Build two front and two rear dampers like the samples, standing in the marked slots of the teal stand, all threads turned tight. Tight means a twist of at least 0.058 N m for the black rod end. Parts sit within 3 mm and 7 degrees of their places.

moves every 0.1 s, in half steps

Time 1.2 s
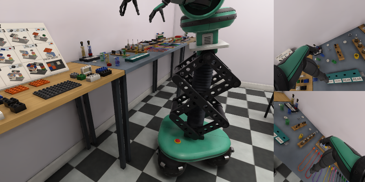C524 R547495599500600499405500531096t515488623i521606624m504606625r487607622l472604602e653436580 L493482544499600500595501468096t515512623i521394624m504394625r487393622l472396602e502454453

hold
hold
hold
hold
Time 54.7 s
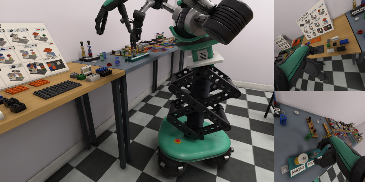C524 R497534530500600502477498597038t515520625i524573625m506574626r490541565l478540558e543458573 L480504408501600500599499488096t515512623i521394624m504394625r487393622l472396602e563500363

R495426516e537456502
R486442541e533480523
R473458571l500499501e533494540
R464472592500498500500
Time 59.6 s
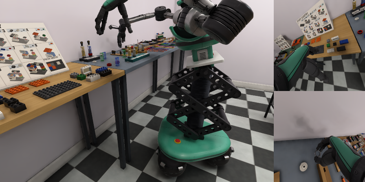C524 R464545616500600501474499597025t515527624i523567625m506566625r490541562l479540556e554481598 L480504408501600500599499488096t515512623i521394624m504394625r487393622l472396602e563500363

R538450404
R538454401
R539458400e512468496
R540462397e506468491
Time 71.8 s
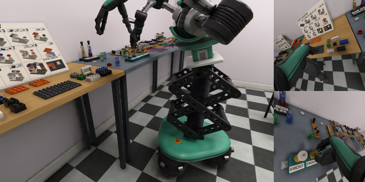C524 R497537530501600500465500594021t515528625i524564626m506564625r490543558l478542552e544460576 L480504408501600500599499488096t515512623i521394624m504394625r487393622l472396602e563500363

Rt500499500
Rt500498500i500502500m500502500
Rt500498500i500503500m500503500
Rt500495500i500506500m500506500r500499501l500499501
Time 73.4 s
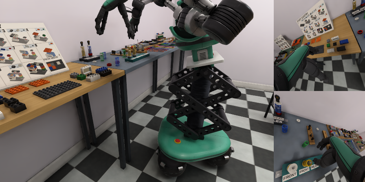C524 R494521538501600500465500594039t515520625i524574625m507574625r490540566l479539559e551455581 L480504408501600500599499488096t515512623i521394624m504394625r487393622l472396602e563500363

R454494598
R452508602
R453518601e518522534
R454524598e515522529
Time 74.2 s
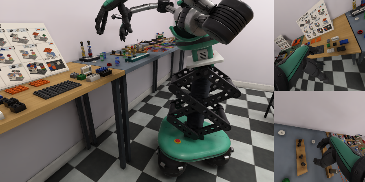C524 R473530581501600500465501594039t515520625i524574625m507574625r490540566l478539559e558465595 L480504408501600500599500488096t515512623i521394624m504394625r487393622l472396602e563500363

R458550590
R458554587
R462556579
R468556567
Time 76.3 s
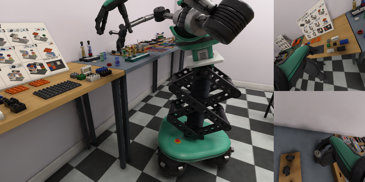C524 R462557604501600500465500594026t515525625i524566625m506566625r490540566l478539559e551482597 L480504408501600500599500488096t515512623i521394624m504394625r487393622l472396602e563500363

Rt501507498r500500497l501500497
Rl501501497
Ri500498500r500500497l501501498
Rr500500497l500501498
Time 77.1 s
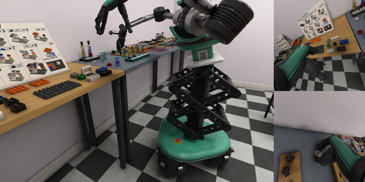C524 R463557604501600500465500594023t515528624i524565625m507566625r490541560l479540555e551482597 L480504408501600500599499488096t515512623i521394624m504394625r487393622l472396602e563500363

R504472492
R512450473t500503499
R525438451e517462502
R534436429
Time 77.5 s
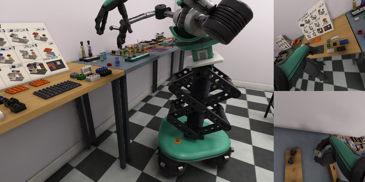C524 R466547597500600500465500594023t515527624i524565625m507566625r490541560l479540555e554477597 L480504408501600500599499488096t515512623i521394624m504394625r487393622l472396602e563500363

R540440417
R543444407
R546450405t500505499m500497499e506464488
R546454402e500466483
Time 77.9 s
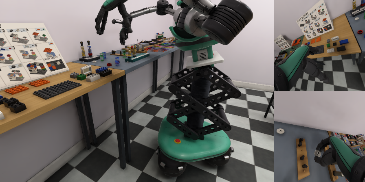C524 R475536578500600501465499594023t515528624i524565625m507565625r490541560l479540555e556470596 L480504408501600500599499488096t515512623i521394624m504394625r487393622l472396602e562500363

R547456399e493468478
R548460398e489468473
R548464398
R548468398
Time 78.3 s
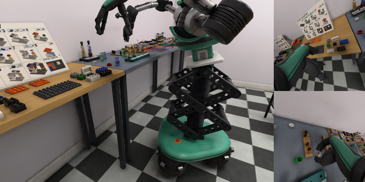C524 R484527557500600501465499594023t515528624i524565625m507565625r490541560l479540555e555463591 L480504408501600500599499488096t515512623i521394624m504394625r487393622l472396602e563500363

R547472397
R549478395e475474454
R547486399e474474449
R538498418e480472450
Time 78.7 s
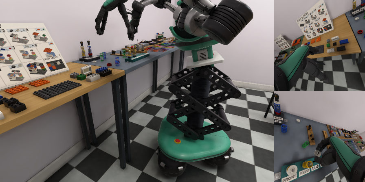C524 R494523536500600501465499594023t515528624i524565625m507565625r490541560l479540555e550458582 L480504408501600500599499488096t515512623i521394624m504394625r487393622l472396602e562500363

R528508441e487474457
R517514467e493484470
R508516484t500503500m500498500e495496486
hold
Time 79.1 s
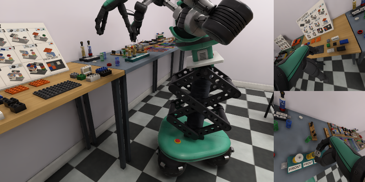C524 R497526530500600501465500594023t515528624i524565625m507565625r490541560l479540555e548455576 L480504408501600500599499488096t515512623i521394624m504394625r487393622l472396602e562500363

hold
Rt500504499
Rt500503499i500499500r500500501
R500500500t500502500m500499500l500500501
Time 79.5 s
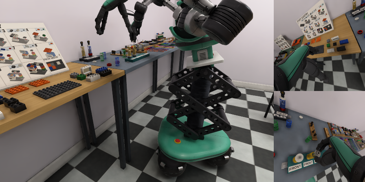C524 R497526530501600500465500594023t515527624i524565625m507565625r490541561l479540555e548455576 L480504408501600500599499488096t515512623i521394624m504394625r487393622l472396602e562500363

R500502500t499501500i500499500r500500502
R500504500503500500500i500500499r500500502l500499502
R500506500t500501499
R500506500r500500502l501499502
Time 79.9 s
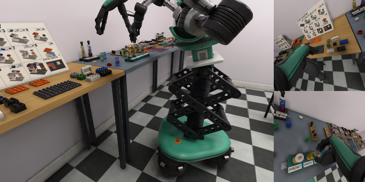C524 R497527530501600502465499594024t514527624i524565625m507566626r490541563l478539557e547455575 L480504408501600500599499488096t515512623i521394624m504394625r487393622l472396602e562500363

R500506500
R500506500t501505499i500498500m499498499l501500500
Rr500500499l500501499
R502502499r500500498l500501498
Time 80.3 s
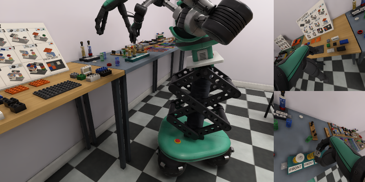C524 R497528530500600501465499594023t515527624i524565625m506565625r490541563l479540557e547455575 L480504408501600500599499488096t515512623i521394624m504394625r487393622l472396602e562500363

Rm500498499r500500497
hold
R501500502l500500499
R501508502
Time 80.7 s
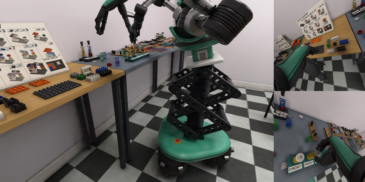C524 R497529530500600501465499594023t515527624i524565625m506565625r490541561l478540555e547455575 L480504408501600500599499488096t515512623i521394624m504394625r487393622l472396602e562500363

R500516500
R500520500
R500516500
R500512500
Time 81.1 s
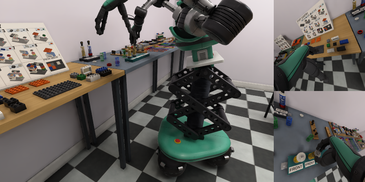C524 R497532530501600501465499594023t515527624i524565625m506565625r490541561l478540555e546457575 L480504408501600500599499488096t515512623i521394624m504394625r487393622l472396602e562500363

R500508500t500503500
Rt500501500i500499500m500499500
R500502500t500499500i500501500m500501500
Rt500499500i500502500m500502500
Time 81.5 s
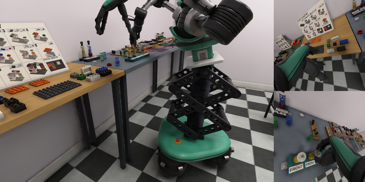C524 R497533530501600501465499594024t515526624i524565625m506566625r490541561l478540555e545457575 L480504408501600500599499488096t515512623i521394624m504394625r487393622l472396602e562500363

Rt500498500i500503500m500503500
Rt500497500i500503500m500503500
R503500500t500494500i500506500m500506500r500500501l500500501
Ri500506500m500506500r500500502l500500502
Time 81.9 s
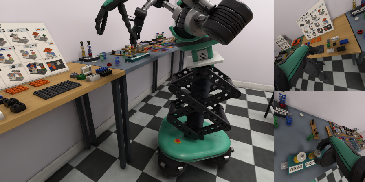C524 R497534530501600501465499594034t515522624i524570625m506571625r490541561l478540556e545457575 L480504408501600500599499488096t515512623i521394624m504394625r487393622l472396602e562500363

Rr500499503
Rr500499503
R500496500t500503500i500498500m500497500r500500503l501499503
R500482500500494500500t500505499i500499500m500498499
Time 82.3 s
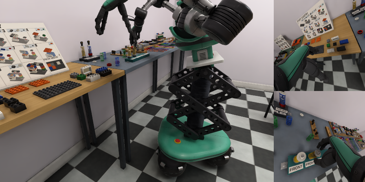C524 R497533530501600501465499594036t515522624i524572625m506573625r490540565l478539559e545457575 L480504408501600500599499488096t515512623i521394624m504394625r487393622l472396602e562500363

R500466500500486500500t501513498i499496500m500495499r500501500l501500500
R500444507500476500500t501500500i500501500m501500500r500500501l500500501
R502430516500470500500t501506499i499497500m500496500r500500499l500500499e547476535
R504430535500466500500t500495501i500499500m500500501r500500501l500500501e563480553
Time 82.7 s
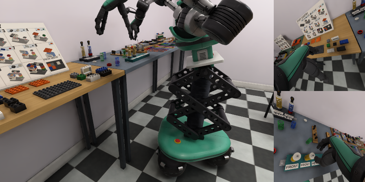C524 R497521532500600501448499586027t516528623i523570625m506569625r490540565l478539559e551454580 L480504408501600500599499488096t515512623i521394624m504394625r487393622l472396602e562500363

R505438554500462500500t500502500m500499500r500500499
R509454571500462500500t499495501m500501500r500500501
R509468581500464500500
R510482586500464500500
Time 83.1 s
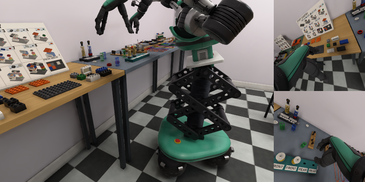C524 R499512547500600501427499569030t515524624i523569625m506570625r490540566l478539560e567457595 L480504408501600500599499488096t515512623i521394624m504394625r487393622l472396602e563500363

R511488587500462500500t500499500e590550570
R511496587500462500500
R511500587500462500500
R511508587502464499500
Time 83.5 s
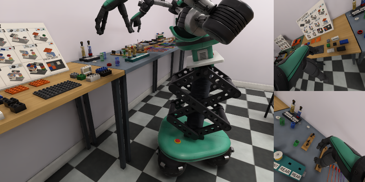C524 R501512565500600500411500546031t515524624i523569625m506570625r490540566l478539560e586469608 L480504408501600500599499488096t515512623i521394624m504394625r487393622l472396602e563500363

R509512588502464499500
R508516587500464500500
R510520586500462500500
R511524584500462500500
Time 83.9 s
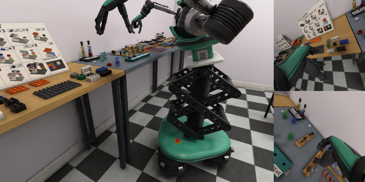C524 R503515583500600500402500521031t515524624i523569625m506570625r490540566l478539560e601484613 L480504408501600500599499488096t515512623i521394624m504394625r487393622l472396602e563500363

R509528581502462499500
R507534572502466499500
R507540562500468500500
R506536541500476500500
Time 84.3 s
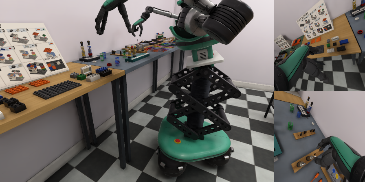C524 R504522596501600500400501499031t515524624i523569625m506570625r490540566l478539560e609492613 L480504408501600500599499488096t515512623i521394624m504394625r487393622l472396602e563500363

R504528522501484502500
R500516507503490500500
hold
R500500500500500500500
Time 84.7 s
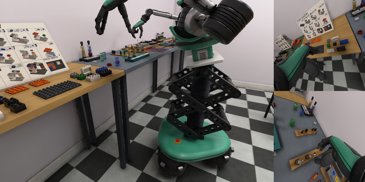C524 R505526599500600501400501491031t515524624i523569625m506570625r490540566l478539560e610493613 L480504408501600500599499488096t515512623i521394624m504394625r487393622l472396602e563500363

hold
R502502499
R500520497
R500540500
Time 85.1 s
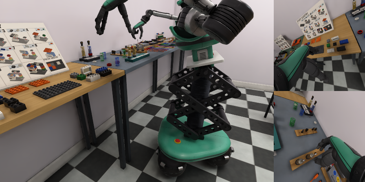C524 R505529599500600500400500492031t515524624i523569625m506570625r490540566l478539560e611494613 L480504408501600500599499488096t515512623i521394624m504394625r487393622l472396602e563500363

R500560500
R502568499
R502558499
R500540500t500502500i500499500m500498500
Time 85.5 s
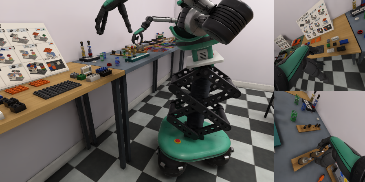C524 R505541599501600500400501492031t515524624i523569625m506570625r490540566l478539560e612496613 L480504408501600500599499488096t515512623i521394624m504394625r487393622l472396602e563500363

R500524500t500504500i500496500m500496500
R500512500t500504500
Rt500504500i500496500m500496500
R500500500t500504500i500496500m500496500
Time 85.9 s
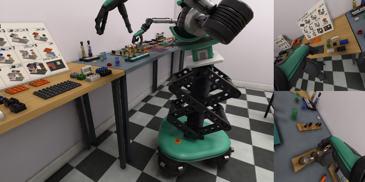C524 R505544599500600500400500492022t515529624i523565625m506565625r490540566l478539560e612496613 L480504408501600500599499488096t515512623i521394624m504394625r487393622l472396602e563500363

Rt500504500m500496500
Rt500503500i500496500m500496500
Rt500504500i500496500m500496500
Rt500499500i500496500m500496500
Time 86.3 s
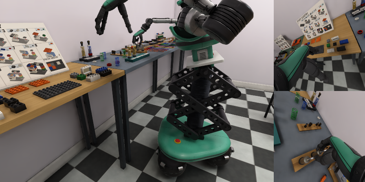C524 R505544599500600500400500492015t515531625i524561625m506561625r490540566l478539560e612496613 L480504408501600500599499488096t515512623i521394624m504394625r487393622l472396602e563500363

Rt500502500i500500499m500499500
Rt500508498i499498499m500498499r500500498l501500499
R500498500t501515496i499497499m500496498r500500497l501500497
R500488500t501515495i499495499m500495497
